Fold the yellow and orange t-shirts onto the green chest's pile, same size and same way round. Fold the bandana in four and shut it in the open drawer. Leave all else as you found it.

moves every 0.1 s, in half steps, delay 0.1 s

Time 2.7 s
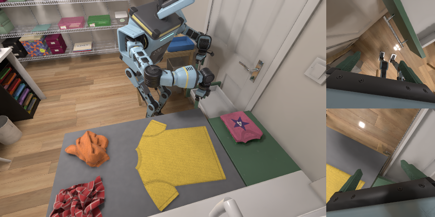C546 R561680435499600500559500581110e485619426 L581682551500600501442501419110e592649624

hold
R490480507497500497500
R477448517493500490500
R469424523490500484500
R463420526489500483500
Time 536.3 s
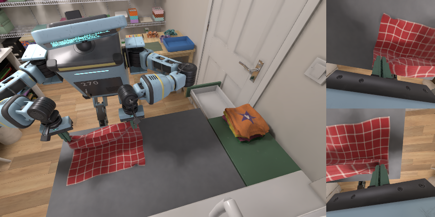C546 R383660352501600500407500462002e307616357 L463657369500600499403500477002e528606410

R482472538501514501500 L492482542
R482476538501512501500 L492482545
R482482538501510501500 L493484547
R482486538501508501500 L493488550
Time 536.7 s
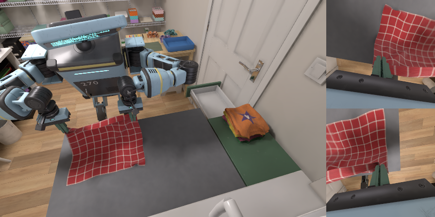C546 R379653361501600500404501472002e303612359 L460653380499600499403499476003e530603413

R486490537500506503500 L495492551
R487494533500506503500 L496492550
R492496520 L499496533
hold
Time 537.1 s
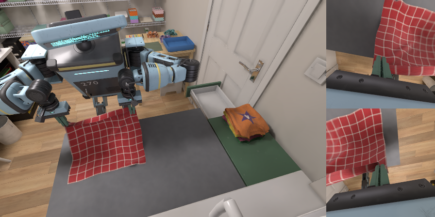C546 R377651368501600500403501475002e302611360 L459651388499600499403499476003e531603415

hold
hold
hold
hold
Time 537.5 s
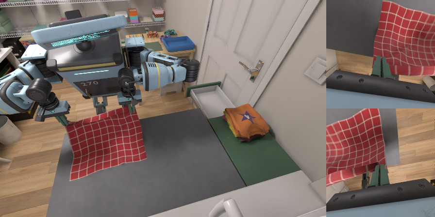C546 R377651369501600501403501475002e301611360 L458651389499600499403499476003e531603415

hold
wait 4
R493518490 L496518504503494497500
R491534483497502503500 L490534507504488496500e489506483
R491538472496504501500 L490538501501484496500
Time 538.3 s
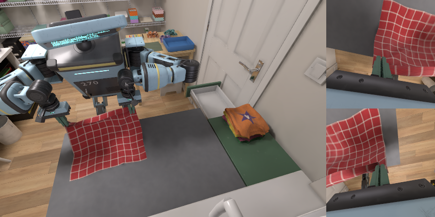C546 R377654368501600501403501475002e301612360 L457654389499600500404499473003e531603415

R494532463493506501500 L494532492497484497500
R497524458493508501500 L501524476496488496500
R501516453492508500500 L507516462493492496500
R504512450490508499500 L510512453493494496500
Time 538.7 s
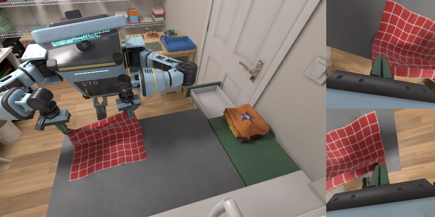C546 R377659361501600497402501478002e300616361 L456659386501600497407500463003e529605412

R504510450492508500500e506496497 L512510453493494496500
R505510452492508500500 L512510453493494496500
R507510453490508499500 L512512453493494496500
R507514453490508499500 L514516455492494497500
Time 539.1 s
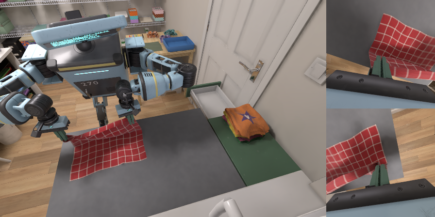C546 R379662350503599490401501483002e300616360 L458661375503600491409499458003e527607409

R505518452490510499500 L515520456492494497500
R507522453490510499500 L517524457490494496500
R508524455490508496500 L515526459490494496500e496506496
R508528458490508496500 L515528462492494497500
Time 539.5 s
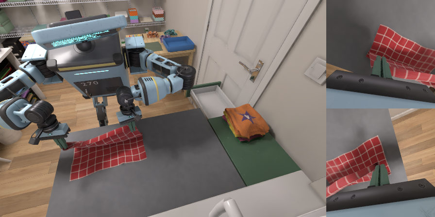C546 R381666341505599484401503489002e302618360 L461666366505599484412497453003e526609409

R508530458489510497500 L517530463492492497500
R507532459490510499500 L515534465490492496500
R507532459490508499500 L515534465490494496500
R505534463492508497500 L514534466492496497500
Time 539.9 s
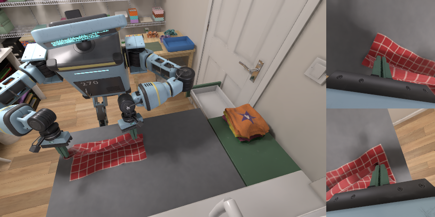C546 R383671334507597478400506493002e303621360 L463671359507597478414495449003e526611408

R505536463492506497500 L515534467492496497500
R505536463492506497500 L514536469492494497500
R504536465490506499500 L514538472493494499500
R503538466492506500500 L514540472494496497500e494514494
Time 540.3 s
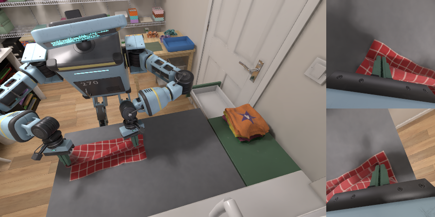C546 R386678327509596472400508497002e305625360 L465678352509596473416492447003e525615407

R503540469493506499500 L513540473494498497500
R501542470494504500500e508514500 L511542474494498497500
R501538473494502500500e510510499 L513540479
R500526483 L511526486497500497500
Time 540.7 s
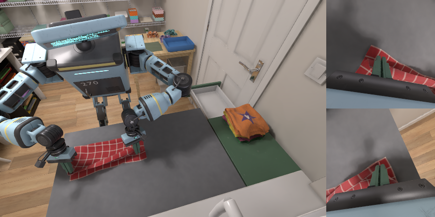C546 R387686322510594468400510498002e307628360 L467686346510594469417490445003e524619406

hold
R494502494
L506504503
hold
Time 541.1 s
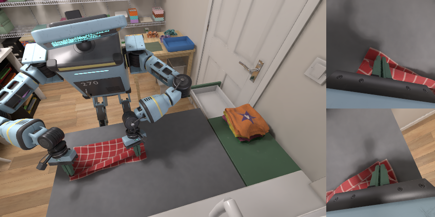C546 R388688321510594467401510498002e308629360 L467688345510594467417490446003e523620406

R494500497 L506500503503500497500
R493486504503502503500 L501486510504500499500
R492470511506502503500 L499472518507502499500
R492464517507500504500 L500464523508502500500
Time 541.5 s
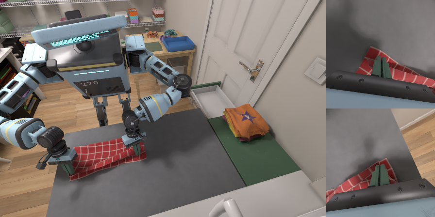C546 R387685322510595469401510498002e308628359 L466685347509595470416491446003e524619406

R493464518509500506500 L499464524511500500500
R492466520509500506500 L497464525511500500500
R492466520509500506500 L496464527510502501500
R490466521507500504500 L496466527508502500500e506474503
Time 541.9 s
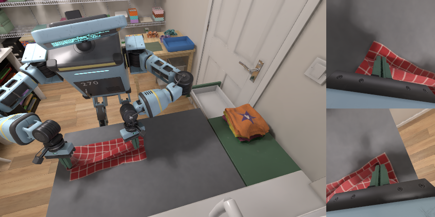C546 R387678326508596475400508498002e307625359 L465678352508597475416493446003e524616407

R492466525509500506500 L496466527510500499500
R490466527509500506500 L496466530511502500500
R492466525510498504500 L496468530513504501500
R490468527510498504500 L496468533513504501500
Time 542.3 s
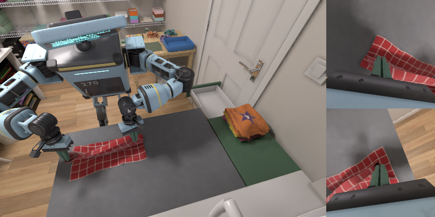C546 R385671332506598481400505497002e307622358 L463671358506598481416495447003e525612407

R489468528509498506500 L496468533510504501500
R489470531510496507500 L496468533510504501500
R487472533511496506500e499476499 L495470534511504500500
R487472533510498504500e494480500 L493474535513504501500
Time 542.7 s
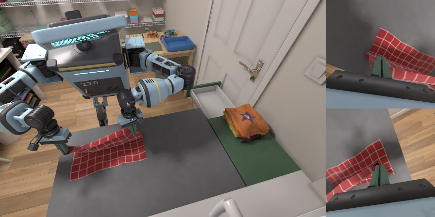C546 R384664339503599488400503495002e306619358 L462664364504599488414497449003e526609409

R487474535510498504500e493486501 L492474537513504501500
R487478538511496506500 L495476540513504501500
R487478538513496507500 L493478541514504503500
R487482541516498507500 L493480544517504503500
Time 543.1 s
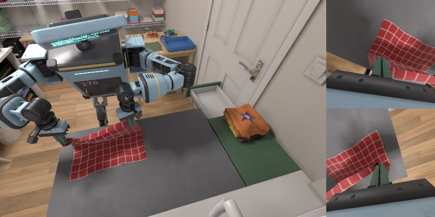C546 R382658347501600496400501492002e305615358 L460658372501600497413500451003e527606409

R487482541516498507500 L493482544517504503500
R487486541516496507500 L493484544517504503500
R487490544517496506500e500484500 L492490545518504504500
R487506541517498506500e496480501 L492504542518502504500
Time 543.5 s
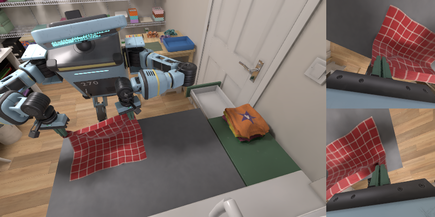C546 R379655356498600508401498489002e305614358 L457654382498600508412502453003e527605410

R489520537516500507500e496494501 L493520538518502504500
R490532530514500506500e499512501 L495532534516502504500
R492538525513500504500 L496536530511500503500
R492540523510500504500 L496538527510500501500e503516503
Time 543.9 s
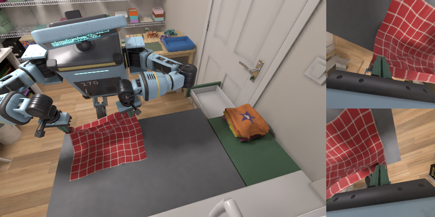C546 R378659364495598518401497489002e304613359 L455659389495598519411504454003e528607411

R492538520507500504500 L497536523510502501500
R494524511506500503500 L500526514
R497510503 L501512507503500500500
hold
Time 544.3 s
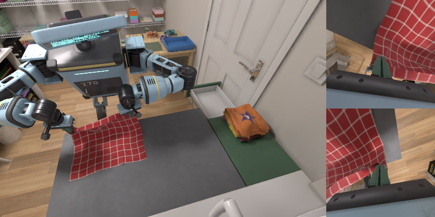C546 R377665368493597524401496488002e303617359 L455665393493597524411505455003e528611411

hold
L503500500
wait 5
R501506482493502501500 L506506483497500497500
R507510465489502500500 L508510466492500497500
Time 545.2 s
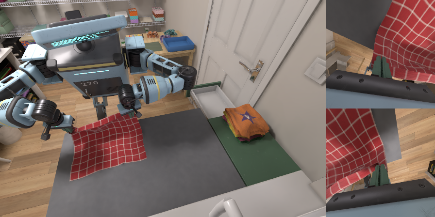C546 R377665367493597523401496488002e304617359 L455665393493597523411505454003e528611411

R508512458487502499500 L510512459490500496500
R508512458487502499500 L510512459489500494500
R508514458487502499500 L511514460487500496500
R508516458487502499500 L511518460487498496500
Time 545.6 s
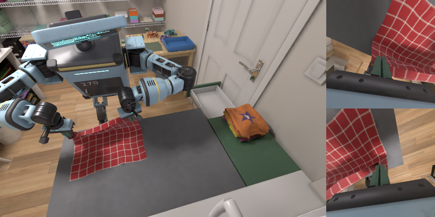C546 R379667360495599516401496490002e304617359 L456667385495598517412504453002e528611410

R508520460486502497500 L510520462487496496500
R508522460486504497500 L510520462487496496500
R505522460486504497500 L510522462487498496500
R507520462486504497500 L511522463489498494500e493502493
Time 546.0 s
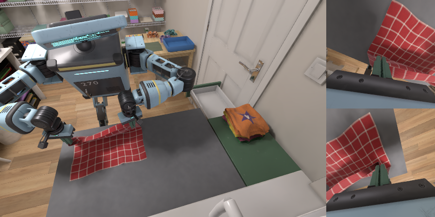C546 R381671352497600507400498492002e305618358 L458670377497600508413502451002e527613410

R507522459486504497500 L511522463487496493500e497500494
R507522459486504497500 L510522462486496494500e494506494
R507524462486504497500 L510524462487498496500e496508496
R507522462486504497500 L511522463487498496500
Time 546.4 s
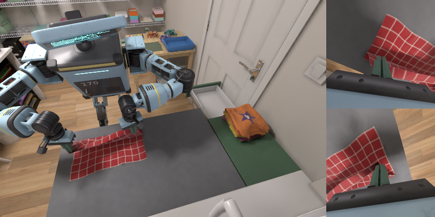C546 R382675344500600497400500495002e306620358 L460675370501600498414500448002e526614408

R505524463487504496500 L510524465487496496500
R507522462487504496500 L510524465487496496500
R505524460486504497500 L510524465487498496500
R507524462486502497500 L510524465486498494500
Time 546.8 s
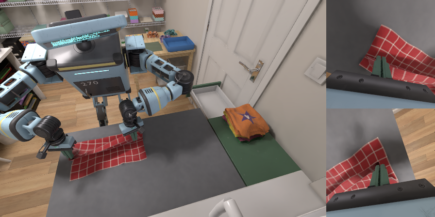C546 R384679337503599488400503498002e307622359 L462679362503599489416497446002e525616407

R505524463486502497500 L510526465486498494500
R505524463486502497500 L510526465487498496500
R507526462487502496500e504506499 L510524465486498497500
R507526462487502496500 L511524466487498496500
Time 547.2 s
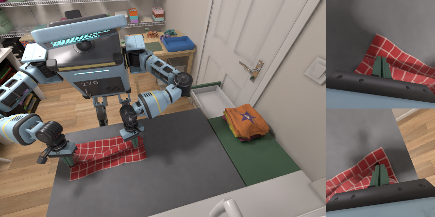C546 R386684329506598479400506498002e308625359 L463684355507598480416494446002e524619406

R507524465486502497500 L513526467487500496500e496506496
R507524467489502497500 L511524469490500496500
R504516479493500499500 L508516480494500497500
hold
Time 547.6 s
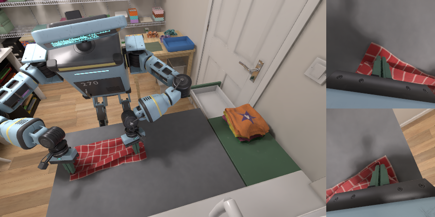C546 R388689322509595471400509499002e309627358 L465689348509595471416491446002e523620406

hold
hold
hold
hold
R497504497501500501500 L501504499
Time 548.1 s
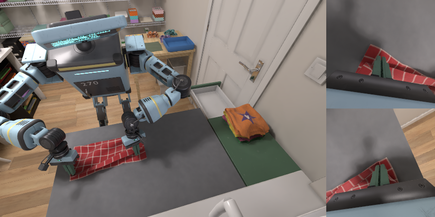C546 R388690321509595470400509498002e309627358 L466690347509595470417491446002e523621405

R499510496506496506500 L503510497506506500500
R501516493510490507500 L503516494513510501500
R503520492514488508500 L504520493516512501500
R501522493514488508500 L503520494517512500500
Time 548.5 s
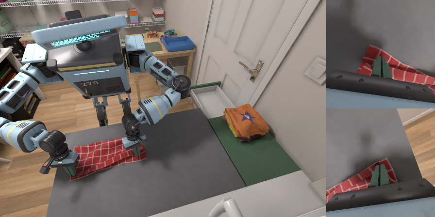C546 R388692321507597477400505493002e312627357 L466692346506597477414494450002e521621404

R503520494514488508500 L503520494517512500500
R500518494513488507519 L504518496516512501519
R493512496510492504500 L511510500
R483506497504498501530 L517504506503502500530
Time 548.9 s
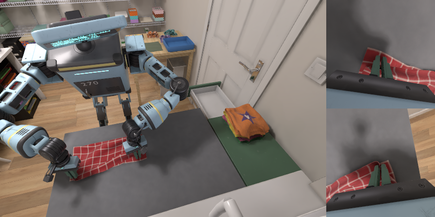C546 R388696320504599486401502485020e316628356 L467696345504599487410498456021e520622403

R480500497 L517500508
R480498497499500501509 L517498508500502500509
R484492499 L514492506
R490486499 L510488504
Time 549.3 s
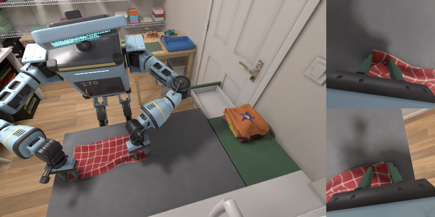C546 R384695319503599486401501485044e313628357 L471695347504599487410498457044e522622406

R494482500 L504482501
R497480500 L501480501
R499480499 L501480501
R501480501500498500503 L500480500500500500503
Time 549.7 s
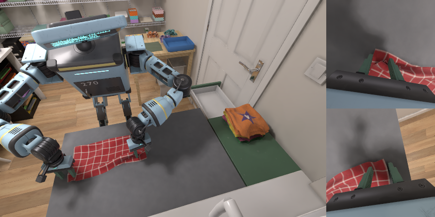C546 R383692319503599486401501486044e312626357 L471692348504599487410498457044e523621406

R503478508504488501500 L494478503503504500500
R504474516507478504500 L489476509507510501500e497482494
R506472520509474506500 L486474511510512501500
R509472523509472506500 L487474510510512501500
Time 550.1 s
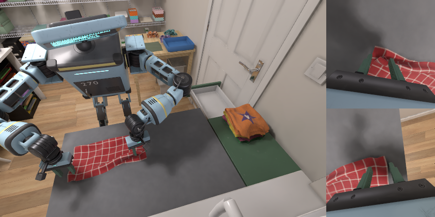C546 R384686321503599490403500475047e311624357 L470687349503599490408499461047e523618406

R507472521508472503500 L487476510510512501500
R506472520508474503500 L487474510510514501500
R504472521509474506500 L487474510508514503500
R506474520509474506500 L487478510508512503500
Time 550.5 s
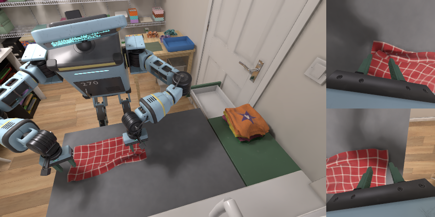C546 R385680326501600497410500456047e313621356 L467681351501600497404500471047e522615404

R504482513506484503500 L493486507
hold
hold
hold
L497500508500516500500
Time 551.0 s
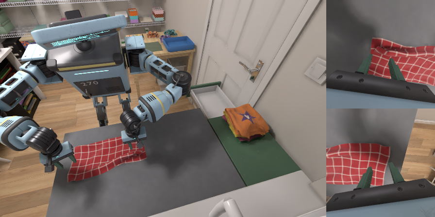C546 R386677328500600500415500447047e314619355 L466679352500600500403500474047e522614404

L494500517500530500500
L493502524500536500500
L494502523500536500500e506494506
L493502521500536500500
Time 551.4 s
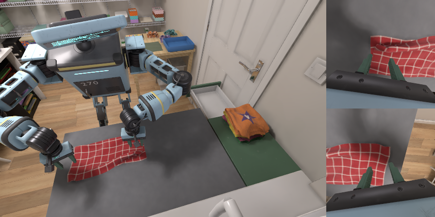C546 R386677328500600500415500448047e314619355 L465679355500600500400500492047e523614405

L493500521500536500500
L494502523501536499500
L494502523501536499500
L493502521501536501500
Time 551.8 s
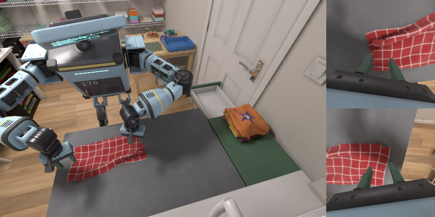C546 R386677328500600500415500448047e314619355 L463679360500600500402500519047e524613406

L493504521501536501500
L494504520500536500500
L493502518500536500500e501496501
L493502518500536500500e501494501
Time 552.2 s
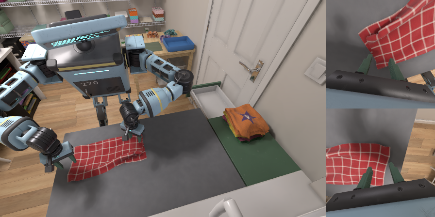C546 R386677328500600500415500448047e314619355 L462680364500600500411500545047e525614407

L494504520500536500500e503496503
L494506520500534500500
L494506520500534500500
L494506520500536500500
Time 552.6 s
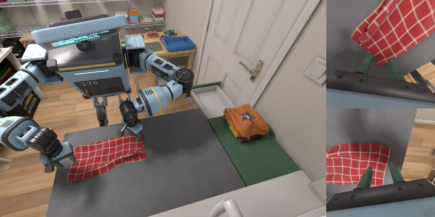C546 R386678328500600500415500448047e314619355 L460680368500600500426500567047e525613407

L494508520500536500500
L494510517500536500500
L494510517500536500500
L494510517500536500500
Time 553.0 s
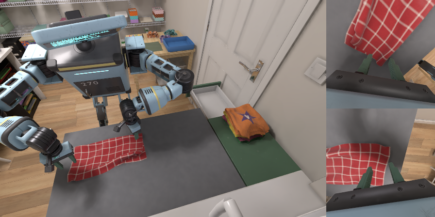C546 R386677328500600500415500448047e314619355 L459682372500600500446500584047e526614408

L493510518500536500500e500498500
L494512517500536500500e499496499
L496510516500532500500
L496506510501520501500
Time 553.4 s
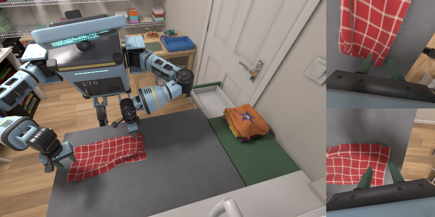C546 R386677328500600500415500448047e314619355 L458684376500600500471500596047e526614408

hold
hold
hold
L500514500503500500500
